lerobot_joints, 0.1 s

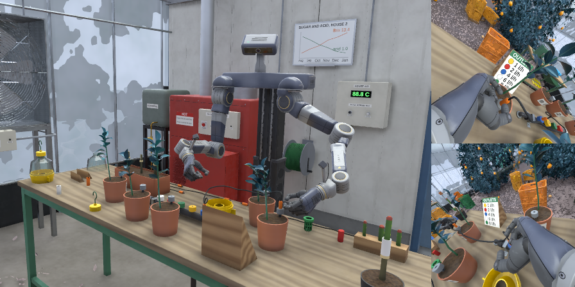R joints -1 14 -5 83 58 -64 2, 495 28 194, -21 81 -54, 97 25 0, 22, tips 16 21 106, 16 73 108, 6 43 74, -10 40 66, -21 39 60. L joints 84 62 -107 51 -22 54 159, 495 420 170, 24 -92 -32, -91 -33 24, 13, tips 17 -27 106, 17 -67 108, 7 -43 74, -10 -41 66, -22 -39 59. Torso joints 762. Base. Camera 1665 1015 624, -77 -61 -18, -63 78 3
{"right_j1.pos": -1.2, "right_j2.pos": 14.5, "right_j3.pos": -5.0, "right_j4.pos": 82.9, "right_j5.pos": 58.1, "right_j6.pos": -64.1, "right_j7.pos": 1.9, "right_grip.pos": 23, "right_thumb_x.pos": 16.3, "right_thumb_y.pos": 21.3, "right_thumb_z.pos": 106.3, "right_index_x.pos": 16.4, "right_index_y.pos": 73.2, "right_index_z.pos": 107.8, "right_middle_x.pos": 6.0, "right_middle_y.pos": 43.4, "right_middle_z.pos": 74.1, "right_ring_x.pos": -10.1, "right_ring_y.pos": 40.1, "right_ring_z.pos": 65.8, "right_little_x.pos": -21.5, "right_little_y.pos": 39.2, "right_little_z.pos": 59.8, "left_j1.pos": 84.0, "left_j2.pos": 62.2, "left_j3.pos": -107.2, "left_j4.pos": 50.6, "left_j5.pos": -21.8, "left_j6.pos": 54.5, "left_j7.pos": 159.0, "left_grip.pos": 13, "left_thumb_x.pos": 17.2, "left_thumb_y.pos": -27.3, "left_thumb_z.pos": 106.3, "left_index_x.pos": 17.2, "left_index_y.pos": -66.9, "left_index_z.pos": 107.7, "left_middle_x.pos": 6.5, "left_middle_y.pos": -43.3, "left_middle_z.pos": 74.1, "left_ring_x.pos": -9.8, "left_ring_y.pos": -40.6, "left_ring_z.pos": 65.9, "left_little_x.pos": -21.5, "left_little_y.pos": -39.4, "left_little_z.pos": 59.1, "t1.pos": 761.6, "forward.pos": 0.0, "left.pos": 0.0, "turn_left.pos": 0.0}

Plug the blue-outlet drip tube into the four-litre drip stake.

{"right_j1.pos": -1.2, "right_j2.pos": 14.5, "right_j3.pos": -5.0, "right_j4.pos": 82.9, "right_j5.pos": 58.1, "right_j6.pos": -64.1, "right_j7.pos": 1.9, "right_grip.pos": 23, "right_thumb_x.pos": 16.4, "right_thumb_y.pos": 21.2, "right_thumb_z.pos": 107.1, "right_index_x.pos": 16.2, "right_index_y.pos": 73.2, "right_index_z.pos": 107.7, "right_middle_x.pos": 6.0, "right_middle_y.pos": 43.5, "right_middle_z.pos": 73.8, "right_ring_x.pos": -10.2, "right_ring_y.pos": 40.0, "right_ring_z.pos": 65.7, "right_little_x.pos": -21.0, "right_little_y.pos": 39.0, "right_little_z.pos": 59.3, "left_j1.pos": 85.6, "left_j2.pos": 60.4, "left_j3.pos": -105.5, "left_j4.pos": 51.9, "left_j5.pos": -21.9, "left_j6.pos": 53.7, "left_j7.pos": 154.1, "left_grip.pos": 13, "left_thumb_x.pos": 17.3, "left_thumb_y.pos": -27.4, "left_thumb_z.pos": 106.3, "left_index_x.pos": 17.0, "left_index_y.pos": -66.9, "left_index_z.pos": 107.7, "left_middle_x.pos": 5.7, "left_middle_y.pos": -43.7, "left_middle_z.pos": 73.4, "left_ring_x.pos": -9.8, "left_ring_y.pos": -40.6, "left_ring_z.pos": 65.5, "left_little_x.pos": -21.3, "left_little_y.pos": -39.5, "left_little_z.pos": 59.1, "t1.pos": 761.6, "forward.pos": 0.0, "left.pos": 0.1, "turn_left.pos": 0.0}
